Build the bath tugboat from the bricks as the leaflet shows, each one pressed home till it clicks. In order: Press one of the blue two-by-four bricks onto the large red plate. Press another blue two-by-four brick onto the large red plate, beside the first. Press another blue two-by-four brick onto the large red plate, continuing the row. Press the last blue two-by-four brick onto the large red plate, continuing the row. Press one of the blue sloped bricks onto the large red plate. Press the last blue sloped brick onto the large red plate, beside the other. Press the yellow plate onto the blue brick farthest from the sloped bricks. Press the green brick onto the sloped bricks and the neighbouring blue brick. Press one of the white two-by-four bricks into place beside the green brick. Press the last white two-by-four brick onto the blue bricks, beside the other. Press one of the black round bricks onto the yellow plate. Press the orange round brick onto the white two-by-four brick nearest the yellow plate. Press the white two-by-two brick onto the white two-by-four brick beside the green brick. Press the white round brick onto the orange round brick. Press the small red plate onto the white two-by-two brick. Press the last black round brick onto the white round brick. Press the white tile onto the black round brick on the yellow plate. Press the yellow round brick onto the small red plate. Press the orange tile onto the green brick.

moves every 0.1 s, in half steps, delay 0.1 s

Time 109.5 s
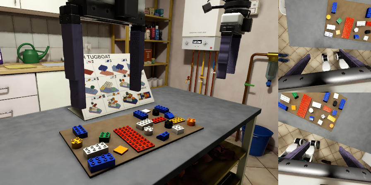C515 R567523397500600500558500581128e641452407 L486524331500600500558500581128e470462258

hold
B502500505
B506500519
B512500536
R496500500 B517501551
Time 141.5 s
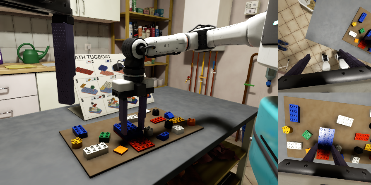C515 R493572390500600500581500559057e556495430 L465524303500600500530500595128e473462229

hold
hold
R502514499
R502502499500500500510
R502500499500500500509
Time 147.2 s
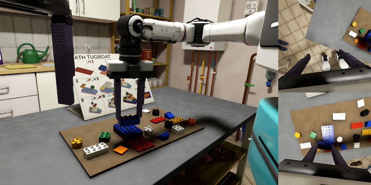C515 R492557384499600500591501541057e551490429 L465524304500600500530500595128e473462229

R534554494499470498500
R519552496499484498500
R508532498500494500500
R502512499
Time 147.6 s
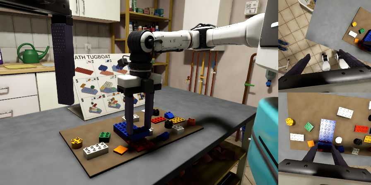C515 R499567382500600500581500559057e556494430 L465524304500600500530500595128e473462229

hold
hold
R497508502
R496514505
R499512505
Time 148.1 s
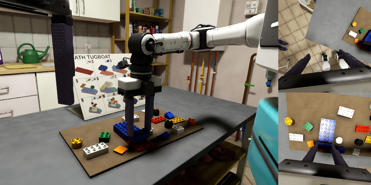C515 R498569382500600500581500559057e556495430 L465524304500600500530500595128e473462229

R499506505
R498502504
R498502504
R499502498
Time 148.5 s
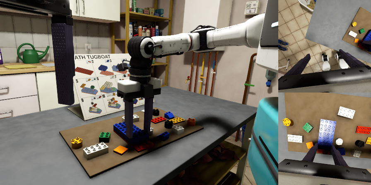C515 R498570383500600500581500559057e556496430 L465524304500600500530500595128e473462229

R500504496
R500518496
R501532497
R502532499
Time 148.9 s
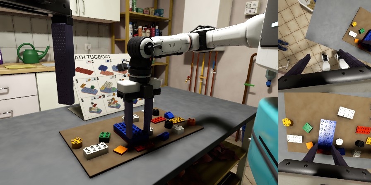C515 R498571383500600501581500558057e556496430 L465524304500600500530500595128e473462229

R502526499
hold
hold
R502514499
R502502499499500498510
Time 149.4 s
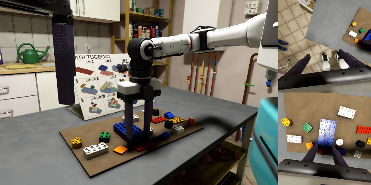C515 R498572383500600501581500558057e556496430 L465524304500600500530500595128e473462229

R501500497499500498509
hold
hold
R500500500
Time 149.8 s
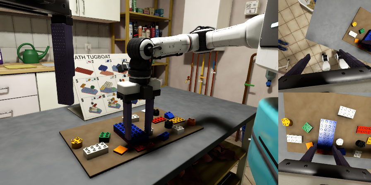C515 R498571383500600501581500558066e556496430 L465524304500600500530500596128e473462229

hold
R500496500
R501486502
R503476505500500500472
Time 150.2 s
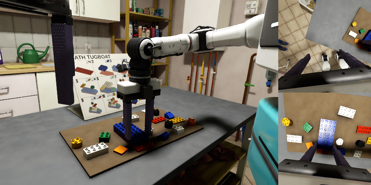C515 R498571383500600500581499558066e556496430 L465524304500600500530500595128e473462229

R513476522498498501500e528484509
R526482545e553482515
R543492570500496500500
R556498588500494500500
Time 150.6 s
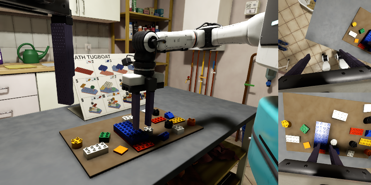C515 R502566390500600500580500559038e562493432 L465524304500600500530500595128e473462229

R559500597500492500500
R560502599502494499500
R560506599502494499500
R560508599502494499500
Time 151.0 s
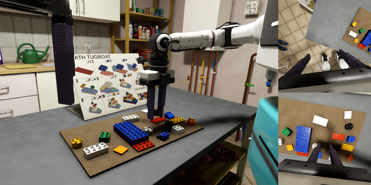C515 R515566411499600500577501563038e584491434 L465524304500600500530500595128e473462229

R558508596502494499500
R555508590500494500500
R545508573500494500500
R532508555502496499500
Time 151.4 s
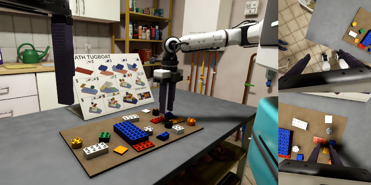C515 R527568432499600499574501567038e600489432 L465524304500600500530500595128e473462229

R519508533
R509506516
hold
R501500502
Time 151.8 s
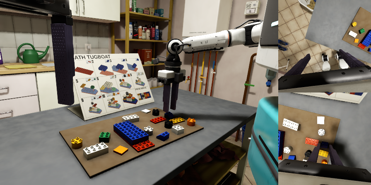C515 R531570438500600500573500568038e604489431 L465524304500600500530500595128e473462229

R500500500
hold
R500502500
R500510500
R500518500
R499516498
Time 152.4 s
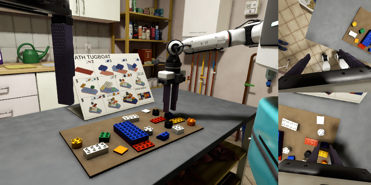C515 R531571438500600500573500568038e604489431 L465524304500600500530500595128e473462229

R499510498
R500504500
hold
hold
R500500500500500500462
